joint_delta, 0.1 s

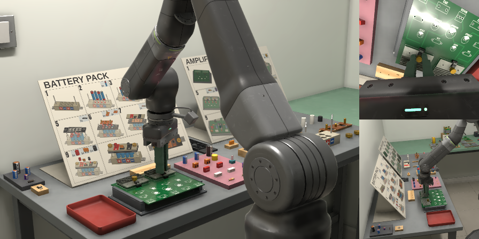R joints 17 44 87 0 48 147, 521 -210 43, 1 0 -100, -26 96 0, 12. Torso joints 434. Base. Camera -312 769 529, 60 -76 -27, -79 -62 -1

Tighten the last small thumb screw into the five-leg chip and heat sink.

R499500501499500506510 B500500500
